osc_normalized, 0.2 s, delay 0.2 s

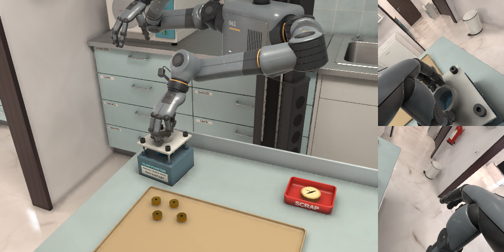R 477 -225 1187, 1 0 -100, 100 0 1, 96, tips 17 -13 122, 29 106 123, 6 107 125, -18 107 121. L 603 128 995, 0 -1 -100, -94 -33 0, 46, tips 16 -14 123, 26 -77 125, 6 -76 125, -13 -42 56. Base. Camera 1141 962 1570, -53 -70 -49, -78 62 -3

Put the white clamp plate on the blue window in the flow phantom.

[0.000, 0.000, 0.000, 0.000, 0.000, 0.000, -1.00, 0.000, 0.000, 0.000, 0.000, 0.000, 0.000, 0.000, 0.000, 0.000, 0.000, 0.000, 0.000, -0.001, 0.000, -0.004, 0.000, 0.000, 0.000, 0.35, 0.000, 0.000, 0.000, 0.000, 0.000, 0.000, 0.000, 0.000, 0.000, 0.000, 0.000, 0.000, 0.000, 0.000, 0.000]
